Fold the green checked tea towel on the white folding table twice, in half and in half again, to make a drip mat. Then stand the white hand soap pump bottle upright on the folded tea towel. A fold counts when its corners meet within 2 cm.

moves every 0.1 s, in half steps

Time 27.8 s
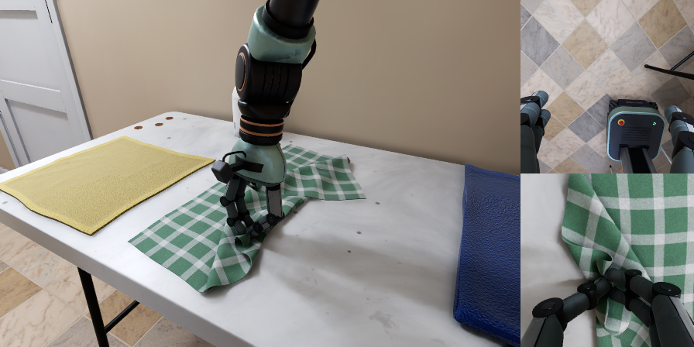C528 R490577354488599493420495560000t500494642i512508644m488508644e512452317 L289565382500600500597500526126t500575645i512426647m488426647e309513305

hold
Rm500496499
R494488499496500498500i500496499
R482474500489498495500t500504498
R468464501487496493500e495484525
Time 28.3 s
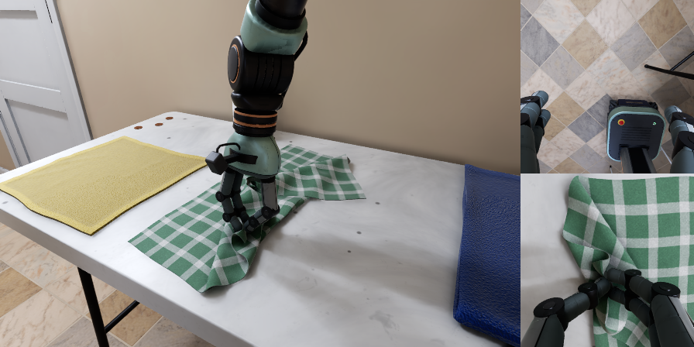C528 R488574354491599488419500559000t500494643i512508645m488508645e511450320 L289565382500600500597500526126t500575645i512426647m488426647e309513305

R456458501487496493500i500496499m500495499e498492514
R448454500489494493500e496492515
R445454498493492491500t500505498e497496508
R444460500499490494500i500495498e502516486
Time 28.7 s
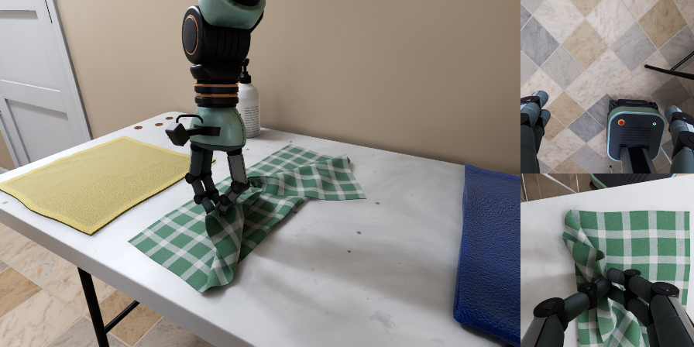C528 R477565355497598481416508554000t500494643i512507645m488507645e510448323 L289565382500600500597500526126t500575645i512426647m488426647e309513305

R440468501506490499500e508538461
R439484499513492505500m500495498e506562443
R441510498519494510500t500506498e500580430
R441528498524496514500e491592420
